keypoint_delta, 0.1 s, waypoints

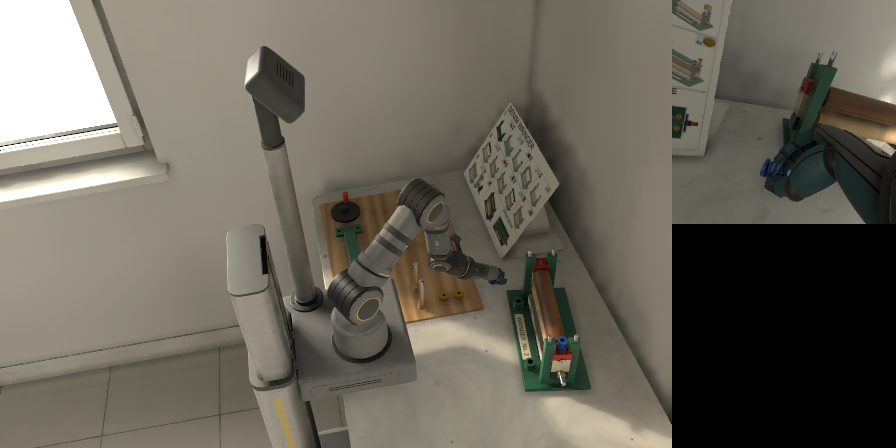R 272 1498 1354, 27 86 42, 91 -9 -41, 16, tips 13 24 105, 18 53 105, 3 53 105. Base. Camera 2283, -8 67 73, 99 12 0

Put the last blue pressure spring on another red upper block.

R512484510493509479467511497t500508498i500496499m500498499
